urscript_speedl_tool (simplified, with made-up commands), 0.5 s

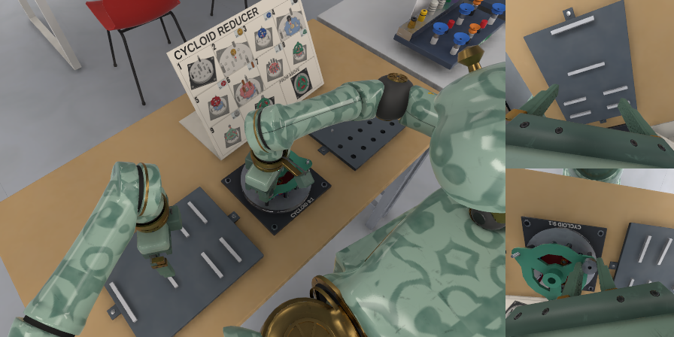R 19 660 382, 0 100 0, -47 0 -88, 25. L -182 637 254, -1 100 1, -20 -1 98, 110. Base. Camera 754, -2 83 56, 100 2 0

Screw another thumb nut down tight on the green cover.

right: speedl(in_tool([-0.001, -0.001, -0.002, -0.01, 0.00, 2.09]), a=5)
right: rq_move(207)
left: speedl(in_tool([0.000, 0.000, 0.000, 0.00, 0.00, 0.00]), a=5)
left: rq_move(1)
set_base([0.000, 0.000, 0.000])
